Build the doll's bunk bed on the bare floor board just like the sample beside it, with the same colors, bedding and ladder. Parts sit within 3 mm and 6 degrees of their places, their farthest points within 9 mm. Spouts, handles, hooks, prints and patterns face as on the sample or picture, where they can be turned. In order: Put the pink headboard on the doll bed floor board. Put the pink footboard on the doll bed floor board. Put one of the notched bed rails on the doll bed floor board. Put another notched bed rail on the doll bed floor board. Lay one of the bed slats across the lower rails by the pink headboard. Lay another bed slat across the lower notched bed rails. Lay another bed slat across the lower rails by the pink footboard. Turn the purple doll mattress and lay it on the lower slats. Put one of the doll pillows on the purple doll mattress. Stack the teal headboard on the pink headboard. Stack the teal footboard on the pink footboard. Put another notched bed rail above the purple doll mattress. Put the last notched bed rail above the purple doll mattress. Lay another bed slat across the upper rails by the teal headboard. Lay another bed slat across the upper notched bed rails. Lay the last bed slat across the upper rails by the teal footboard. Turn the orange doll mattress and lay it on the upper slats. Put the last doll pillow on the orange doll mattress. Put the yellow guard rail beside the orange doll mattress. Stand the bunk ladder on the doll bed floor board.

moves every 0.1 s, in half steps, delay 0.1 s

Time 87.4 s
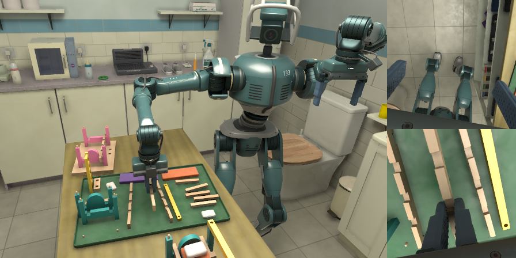C527 R466646435501600500597499525009e452585508 L607571442501600500401501489110e655531498

R444436547
R432458556500502500500
R425474562
R424486566
R424494566
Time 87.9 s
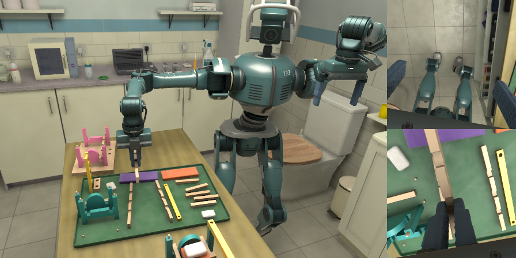C527 R447635450501600499597499524009e447583526 L607571442501600500401501489110e655531498

R422496567502502501500
R420496567
R421496565500502500500
R422496567e500506549 Le502500500
R422496567500502500500
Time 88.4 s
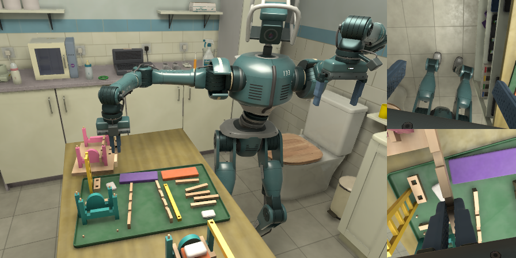C527 R425633469501600500597500523009e445583541 L607571442501600500401501489110e655531498

R423496564
R423496564
R423496564500502502500
R424498566
R425506564500502500500e499504511
